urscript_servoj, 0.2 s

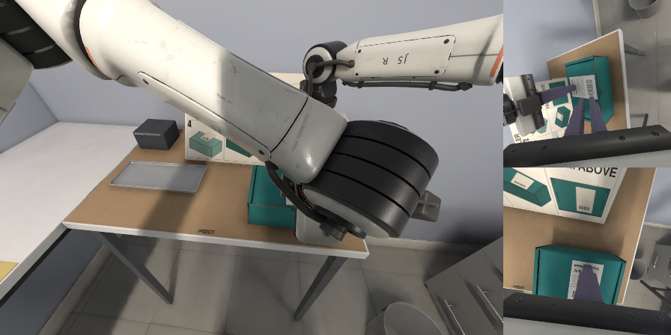R joints 117 8 -121 69 -55 76 46, 534 -51 98, 0 0 -100, 7 -100 0, 0. L joints 121 3 -100 116 -102 86 27, 419 -37 150, 64 3 -77, -77 -4 -64, 12. Torso joints 313. Head 10 41. Camera 152 14 438, 74 13 -66, 17 -99 0
servoj([2.0334, 0.1338, -2.1183, 1.2076, -0.9590, 1.3351, 0.8006]) # right
rq_move(255) # right
servoj([2.1133, 0.0442, -1.7454, 2.0289, -1.7769, 1.5023, 0.4761]) # left
rq_move(231) # left
set_torso([0.313])
set_head([0.1694, 0.7221])

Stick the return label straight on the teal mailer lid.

servoj([2.0462, 0.1409, -2.1145, 1.2263, -0.9544, 1.3415, 0.8087]) # right
servoj([2.1412, 0.1649, -1.7283, 2.1536, -1.7577, 1.5182, 0.4748]) # left
